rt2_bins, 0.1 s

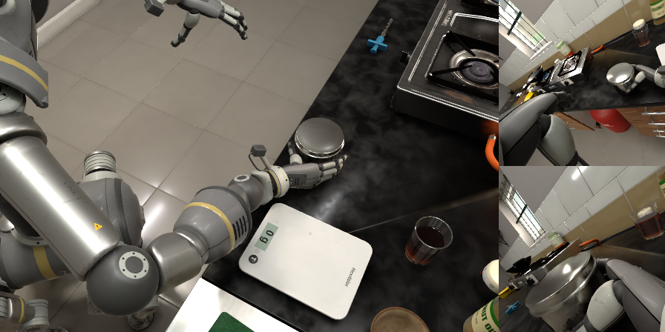R 711 -221 898, 58 78 -24, 81 -59 4, 81, tips 13 -16 101, 18 104 95, 4 95 103, -10 96 100, -23 88 85. L 532 -51 1095, -1 1 -100, -100 8 1, 81, tips 13 27 93, 18 -107 93, 3 -107 94, -11 -107 91, -25 -102 73. Camera 421 -730 1623, 16 57 -81, 96 -28 -1

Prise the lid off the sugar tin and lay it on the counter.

0 128 128 128 128 128 128 0 128 129 129 128 126 129 128 126 128 128 129 128 128 129 128 140 117 120 128 128 120 0 128 129 127 128 128 128 128 128 128 128 128 128 128 128 128
